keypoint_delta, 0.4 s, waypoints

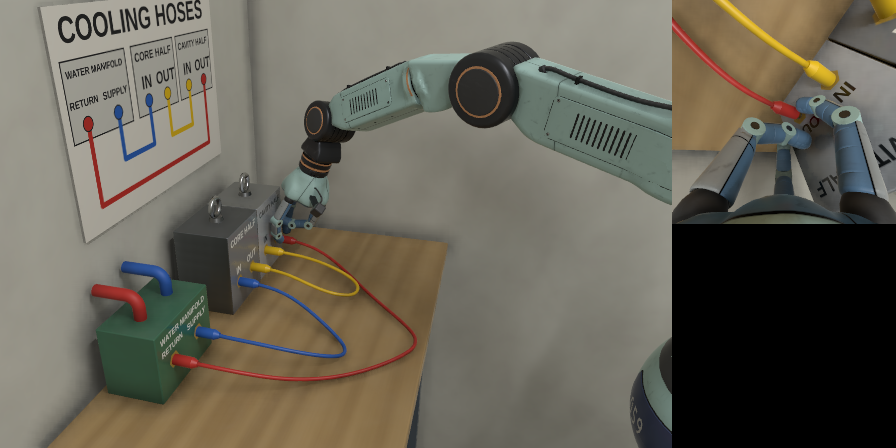R -91 505 1056, -33 94 8, -92 -34 22, 32, tips 0 23 116, 21 12 147, -22 12 147. Base. Camera 565, 0 41 91, 100 0 0

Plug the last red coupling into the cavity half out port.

R511503491528503495517511499t500500500i501499501m500500500 B500500500
